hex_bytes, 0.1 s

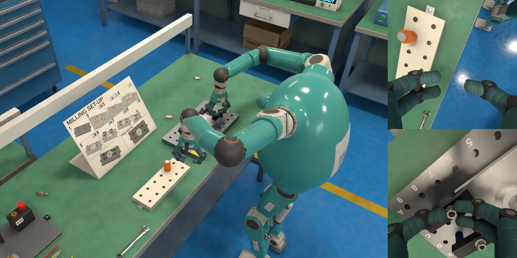R 133 1238 1522, -2 100 0, -93 -2 -35, 10, tips 0 -16 130, 12 10 131, -12 11 131. L -7 1147 1101, -1 100 0, 96 1 -30, 30, tips 0 24 130, 12 -23 131, -12 -23 131. Base. Camera 1311, 1 66 75, 100 -1 0

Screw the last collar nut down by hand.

7FE8068007FC801A88FFF800800800800800800800800800800800800800800800C28800800800800800800800800800800800800
